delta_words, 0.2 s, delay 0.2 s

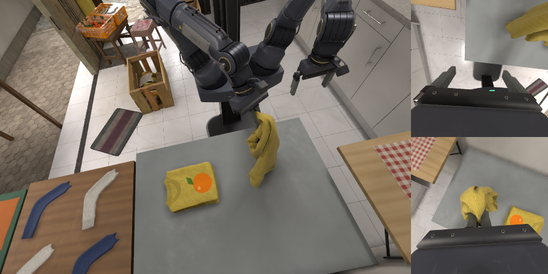R 98 541 365, 32 85 -41, -79 -1 -62, 6. L 305 565 525, 0 100 0, -98 0 -20, 110. Base. Camera 911, -12 85 52, 99 14 0

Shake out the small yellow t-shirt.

R right 15 up 87 near 11 tipnear 7 cw 2 tipright 6 open 1 L right 0 tipaway 0
